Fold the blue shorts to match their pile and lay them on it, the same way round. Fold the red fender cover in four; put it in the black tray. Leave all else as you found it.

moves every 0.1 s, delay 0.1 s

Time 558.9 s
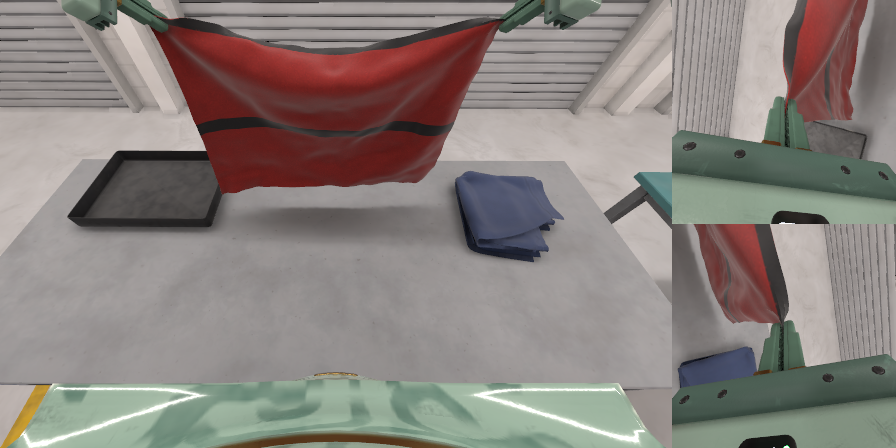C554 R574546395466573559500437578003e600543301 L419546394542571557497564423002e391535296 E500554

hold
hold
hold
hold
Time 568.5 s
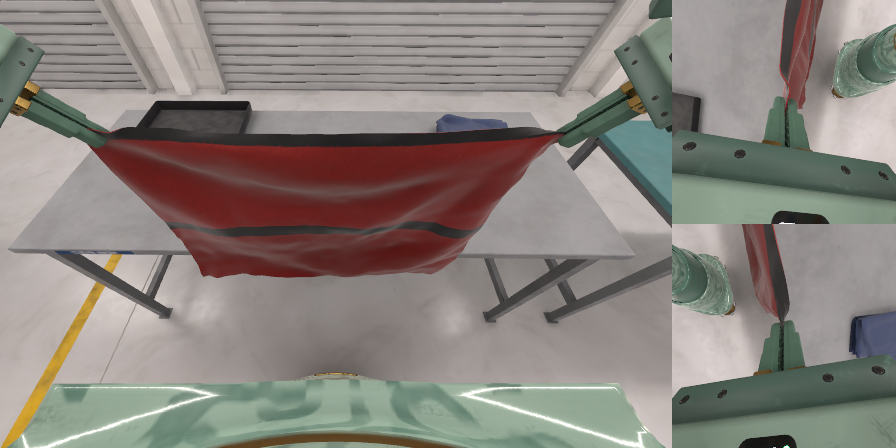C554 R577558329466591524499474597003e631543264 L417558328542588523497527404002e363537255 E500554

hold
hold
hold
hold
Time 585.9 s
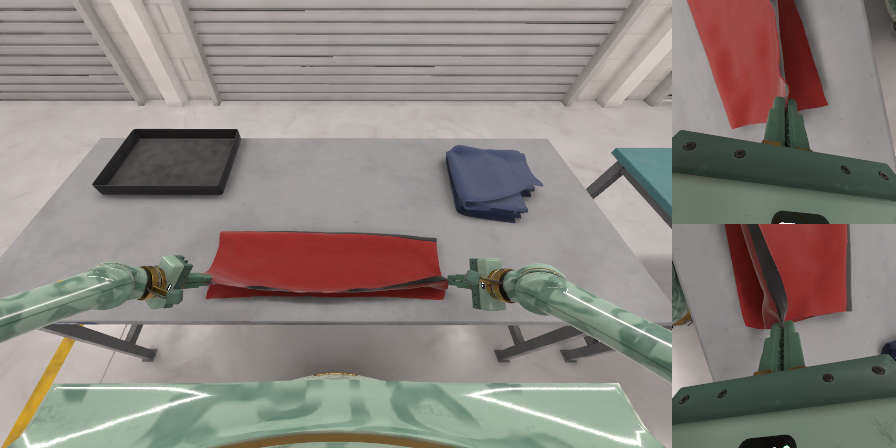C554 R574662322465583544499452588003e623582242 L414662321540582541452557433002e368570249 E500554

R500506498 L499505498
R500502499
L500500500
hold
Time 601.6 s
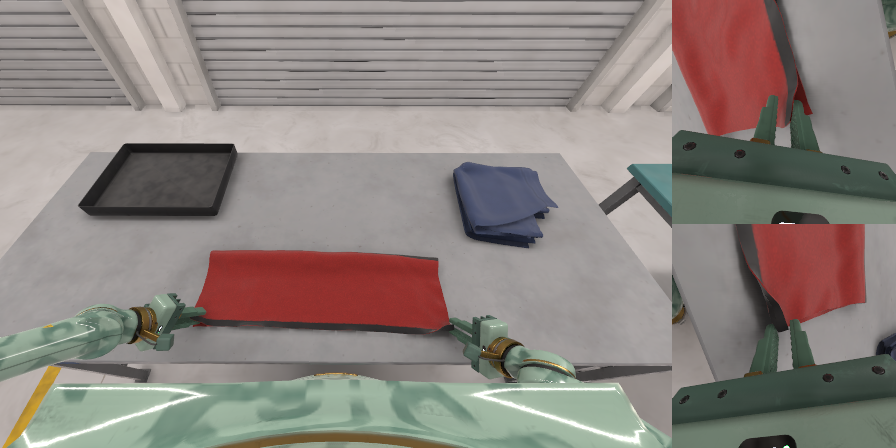C554 R571670295472577557500440580016e616587212 L411670300536586536449551431016e366569240 E500554

R501502483483502496500 L485502485489500512500
R501502483484502496500 L485502485489500512500
R501501483484501496500 L485501486489500511500
R501499485484501496500e503501512 L487499487489500511500
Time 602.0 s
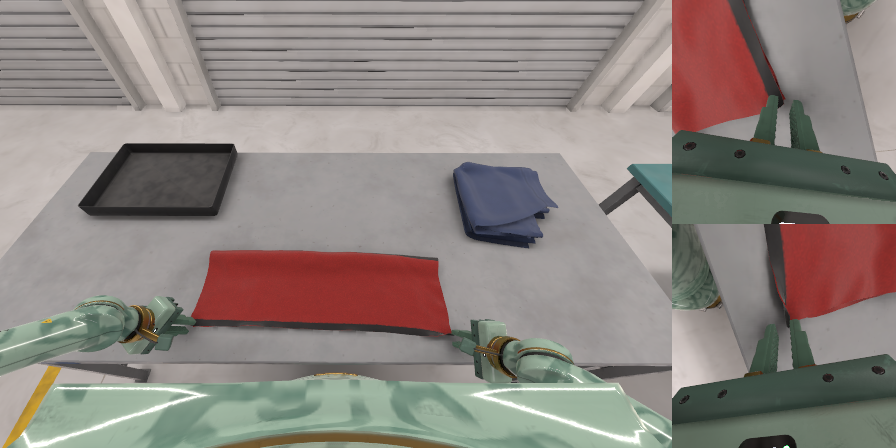C554 R571671288478590538500461592016e619585216 L405671294520596521442529424016e366568240 E500554

R503495487484501496500e503500513 L489495489490501510500
R506483491485500495500 L491483491491500508500
R510471496485500495500 L492471495493500507500
R513465502486500496500 L493464499495500505500
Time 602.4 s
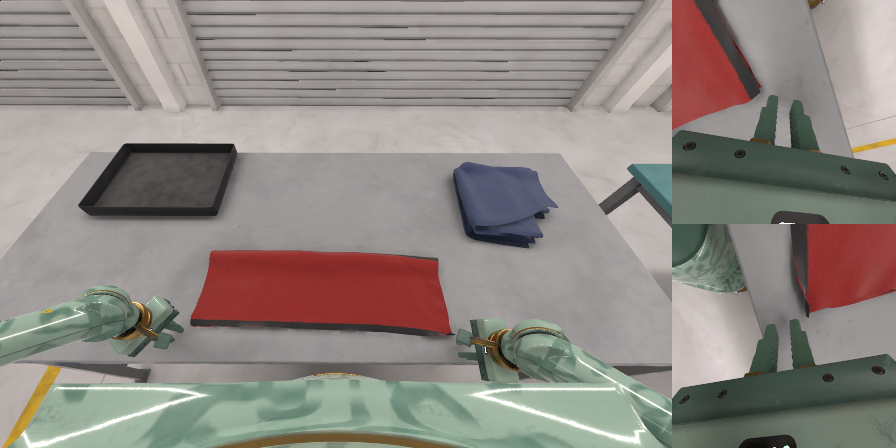C554 R573668282485598516500483599016e621583222 L400668289506600506439508421016e365566242 E500554

R515465507489500496500 L494465502496500503500
R510477506493500497500 L497477502497500502500
L499492501
hold
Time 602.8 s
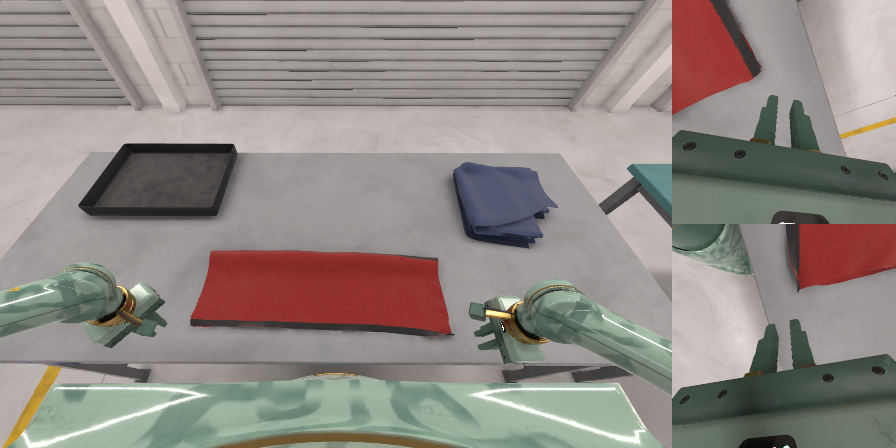C554 R578655284491600500499500600016e627576231 L397655289500600500439500421016e363558242 E500554

hold
R500499503500504500539
R499499507500509500500
R497499510499512500500
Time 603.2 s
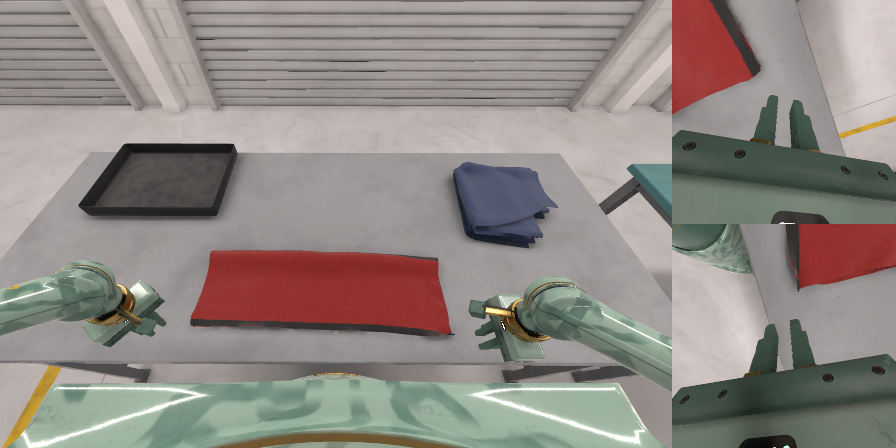C554 R578654284491600500502500600030e627577232 L397654290500600500439500421016e363558242 E500554

R496498512499515499500
R497498513499516499500
R497498513499517499500
R496499513499517500500e491514505
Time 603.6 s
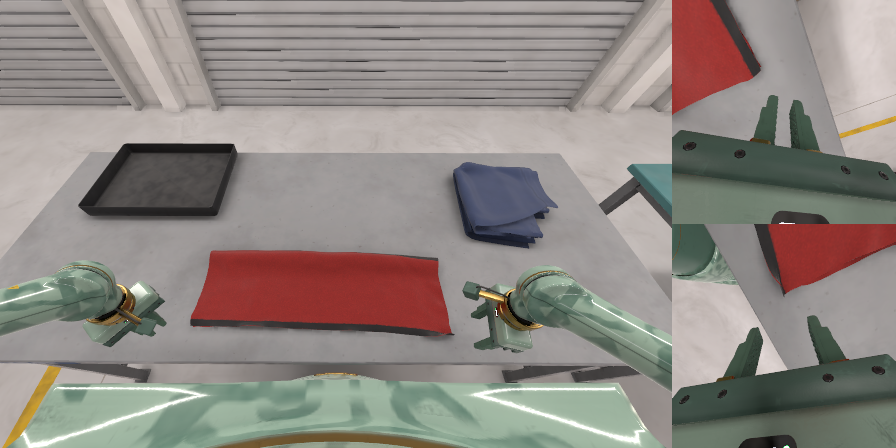C554 R577654289492600500523501597055e624581234 L397654290500600500439500421016e363558242 E500554

R496499513499516500500
R496499513499516499500
R495499513499517499500
R496499513499517499500
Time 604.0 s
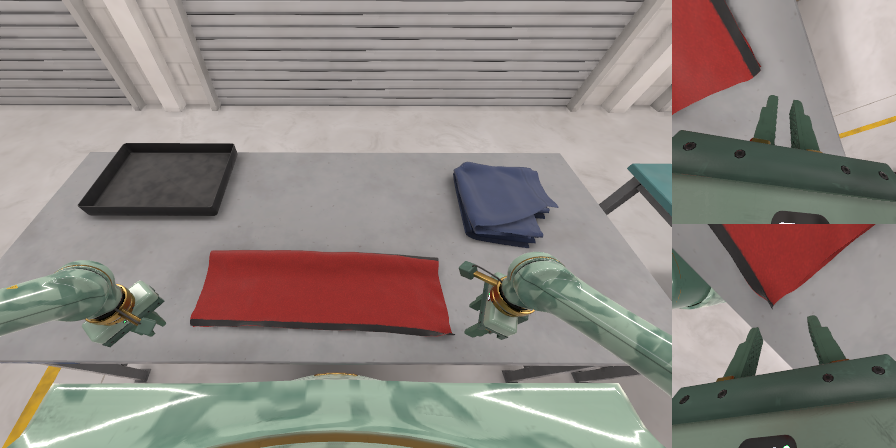C554 R575653295493600501547503588055e621586237 L397654289500600500439500421016e363557242 E500554

R496500512498516499500
R495500513499516499500
R495499513499516500500
R495499513499517500500
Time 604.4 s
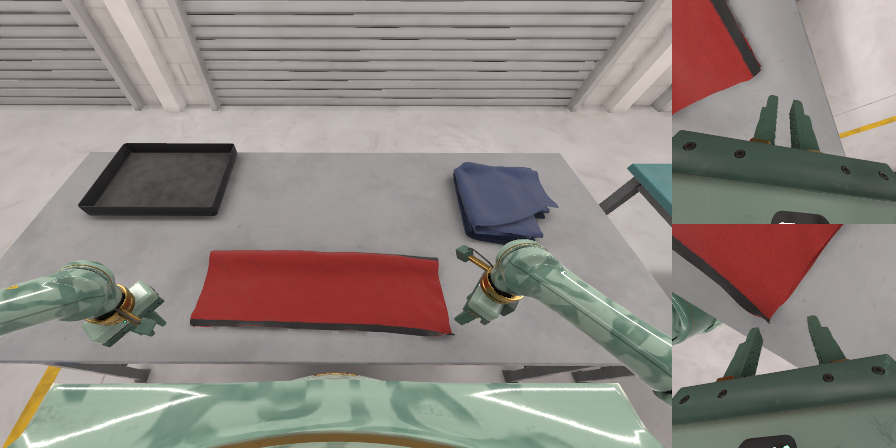C554 R573653301494600500568504573055e617590241 L397654289500600500439500421016e363557242 E500554

R495500514499517499500
R494501516499516499500
R494502517499516500500e485511511
R493503517500516500500
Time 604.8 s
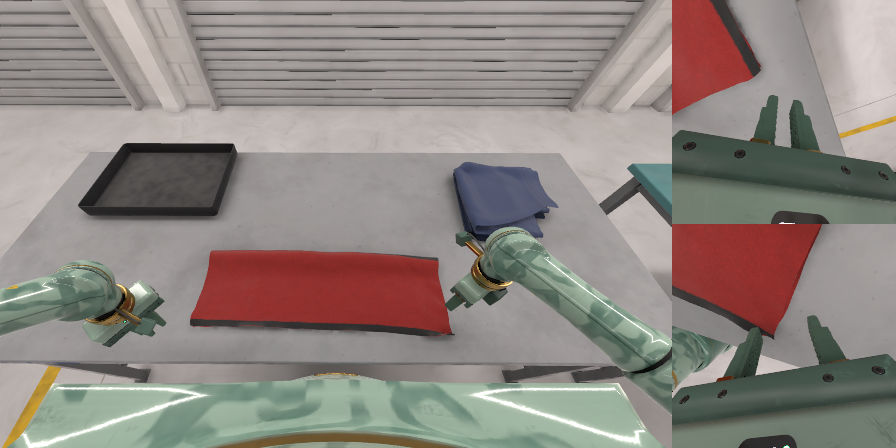C554 R571653307495600500584504554055e612594247 L397654289500600500439500421016e363557242 E500554

R493505516500517499500
R493506515499517499500
R494506514499516500500
R495508511500516500500
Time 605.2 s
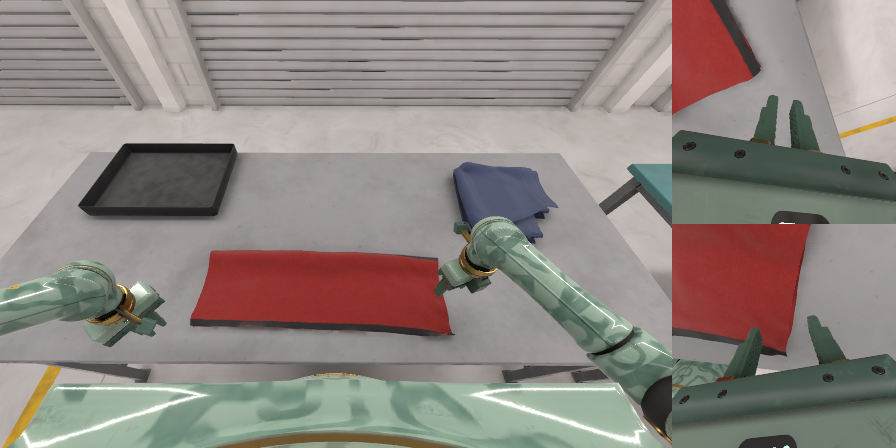C554 R568656314496600500595504530055e606598252 L397654290500600500439500421016e363558242 E500554

R496510507500516499500
R498515503500513499500
R499520501500510500500
R499521500500506500500
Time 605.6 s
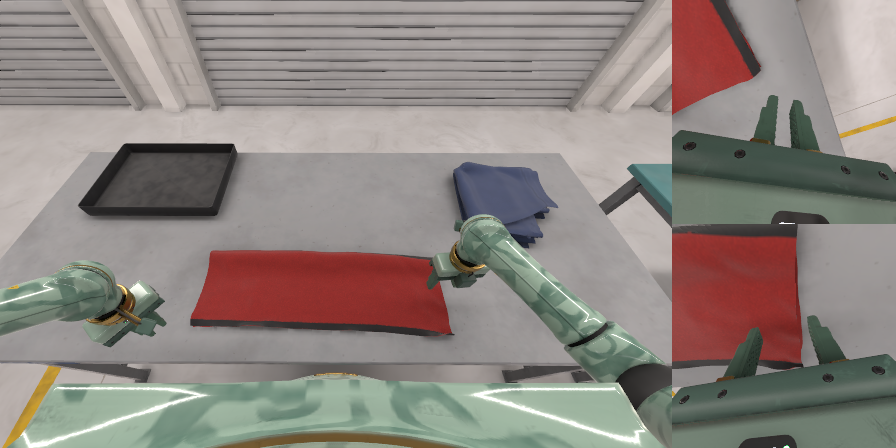C554 R566661318496600500600504508055e601601254 L397654290500600500439500421016e363558242 E500554

R499518500500504500500
R499510499
hold
hold
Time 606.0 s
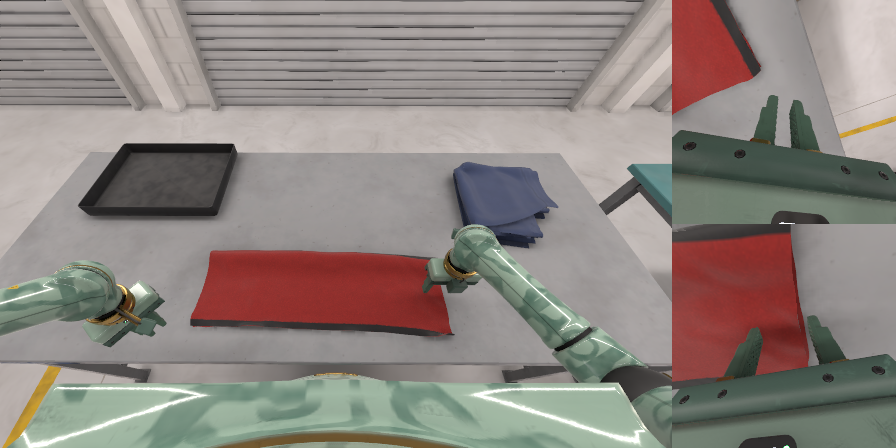C554 R566668318496600500600504500055e598603253 L397654289500600500439500421016e363558242 E500554

R501500500
R501501500
R500506500
R500511500
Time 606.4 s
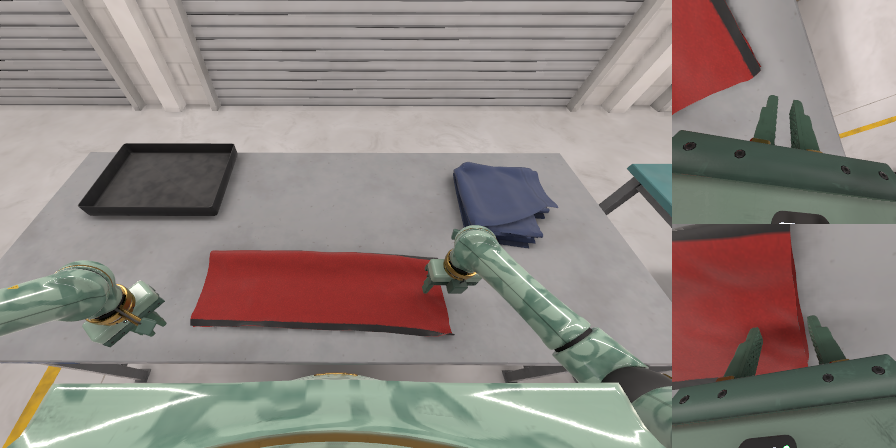C554 R566668318496600500600504501055e598603253 L397654289500600500439500421016e363558242 E500554

R500512500
R500511500
R500509500
R500506500
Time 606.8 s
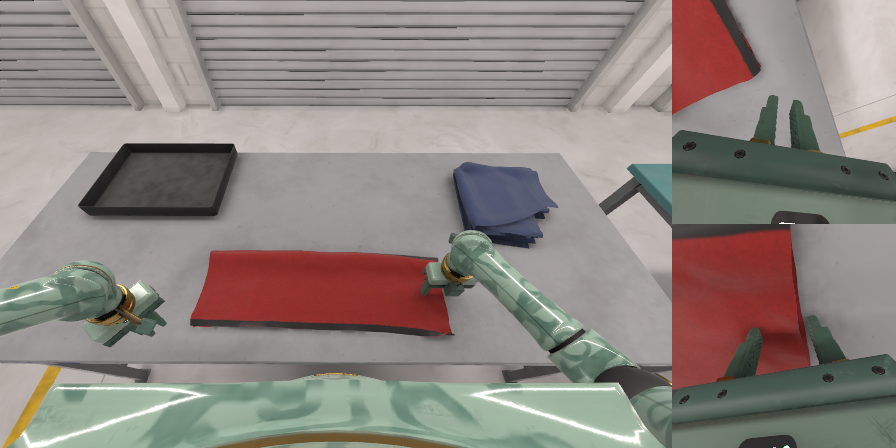C554 R566673318496600500600504501055e596604253 L397654289500600500439500421016e363558242 E500554

hold
hold
R500503500
hold
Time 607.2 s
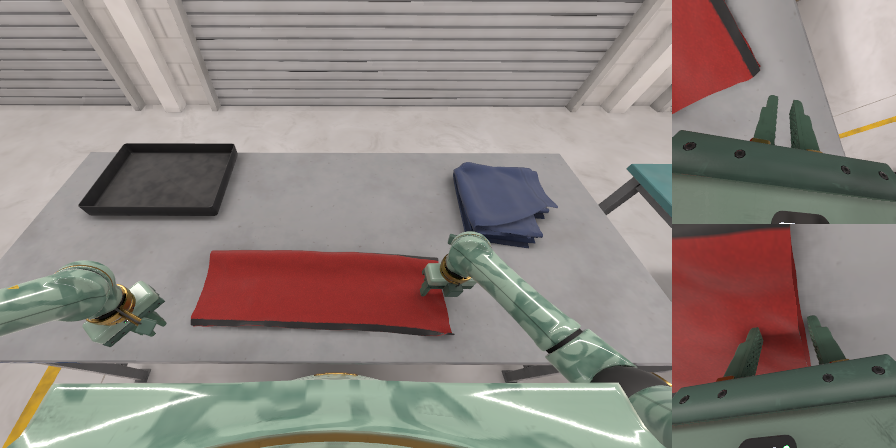C554 R566674318497600500600503501055e596604253 L397654290500600500439500421016e363558242 E500554

R500502500
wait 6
R500502500500500500497
R499501500
R498501500500500501496
